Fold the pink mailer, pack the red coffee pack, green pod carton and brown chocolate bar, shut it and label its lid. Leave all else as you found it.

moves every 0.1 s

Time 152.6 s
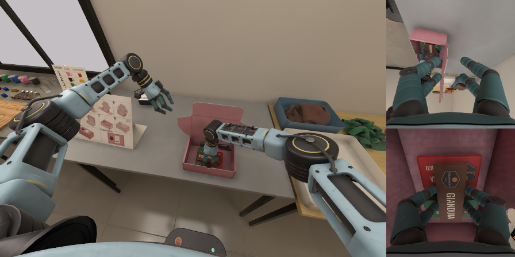C549 R523661338500600500480500402047t519469631i519532631m481532631r481469631e569572287 L471604372550587496501504600035t519526631i519475631m481474631r481526631e413562304

Rt500504499i500493499m500493499r500507499 L501513496
Rt500499500i500499500m500500501r500499500 L501526494
Rt500498500i500502500m500502500r500498500 L500537492501501500500
Rt500496500i500504500m500504500r500496500 L500538493
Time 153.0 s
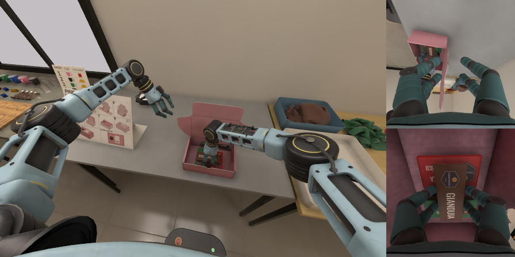C549 R523661338500600500480500402049t519467631i519533631m481533632r481467631e569572287 L471609372550587496501504600035t519526631i519475631m481475631r481526631e412565303

R501500499t500494500i500507500m500506499r500494500 L500528494
R501498499r500494500
R501487499i500504500r500496500
R501473498
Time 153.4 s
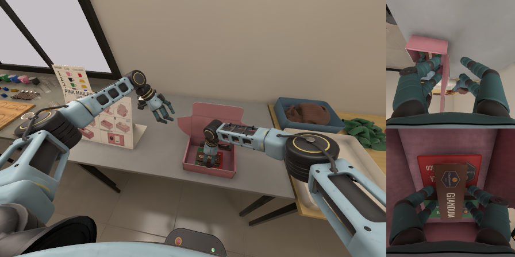C549 R523660338500600500480500402062t519461631i519539631m481539631r481462631e570571287 L471618370550587496502503600035t519526631i519475631m481474631r481526631e412568302

R501457497e513474504
R502446495t500506500i500494500m500494500r500506500e517466503
R510439492500500501500t500512500i500488500m500488500r500512500
R519438489500500502500t500512500i500488500m500488500r500512500
